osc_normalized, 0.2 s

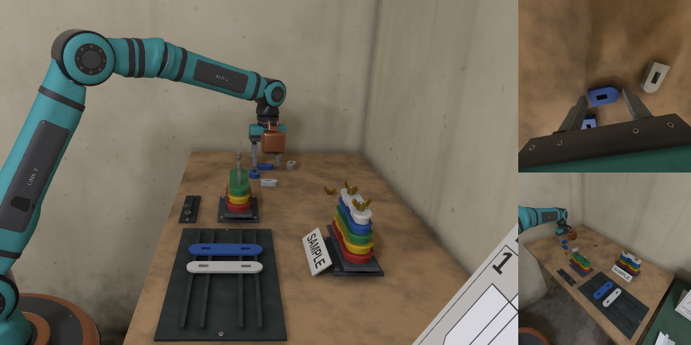R 639 580 24, 0 0 -100, 95 32 0, 64. Camera 830 -779 465, -15 93 -33, 99 17 3

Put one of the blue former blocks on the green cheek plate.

[0.000, 0.000, -0.021, 0.000, 0.000, 0.000, -0.16]
